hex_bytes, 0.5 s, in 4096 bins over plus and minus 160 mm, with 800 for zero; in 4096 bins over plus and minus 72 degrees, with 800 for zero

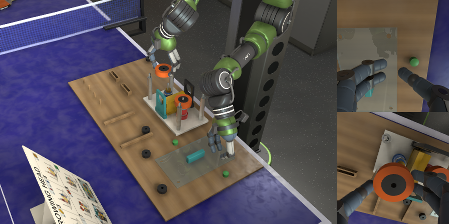R -2 732 1068, 0 100 0, 84 -1 -54, 55, tips 0 -36 145, 12 36 146, -12 36 146. L 180 829 755, 0 100 1, 45 1 -89, 17, tips 0 17 144, 12 -17 146, -12 -18 146. Base. Camera 901, 1 66 75, 100 -2 0

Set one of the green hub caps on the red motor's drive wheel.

809850936800800800AFA8008008008008008008008008007F596187E7FE7F57C1CE680086C8228007BA8198007C4819800800800
